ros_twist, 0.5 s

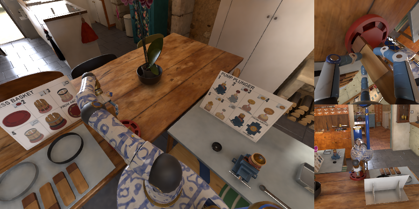R 542 -44 908, -61 4 -79, -79 -4 61, 38, tips 0 -20 141, 30 9 145, -28 9 144. Base. Camera -4 96 1585, 46 -46 -76, -70 -71 0

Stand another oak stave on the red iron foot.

twist: {linear: {x: -0.011, y: 0.001, z: -0.028}, angular: {x: -0.01, y: 0.01, z: 0.00}}
gripper: {position: 0.023}
thumb: {thumb_x: 0.000, thumb_y: 0.000, thumb_z: 0.000}
index: {index_x: 0.000, index_y: 0.000, index_z: 0.000}
middle: {middle_x: 0.000, middle_y: 0.000, middle_z: 0.000}
cmd_vel: {linear: {x: 0.000, y: 0.000}, angular: {z: 0.000}}
